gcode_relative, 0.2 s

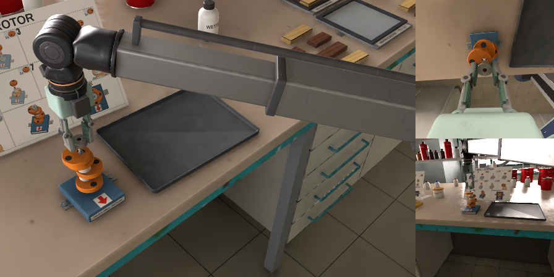R 668 -723 1067, 0 0 -100, -100 5 0, 29. Base. Camera 994 -50 1746, -53 -50 -69, -72 70 4

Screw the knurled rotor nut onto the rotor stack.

G91 G1 X0.1 Y-0.1 Z-4.6 A0.0 B0.0 C0.0 S19.1
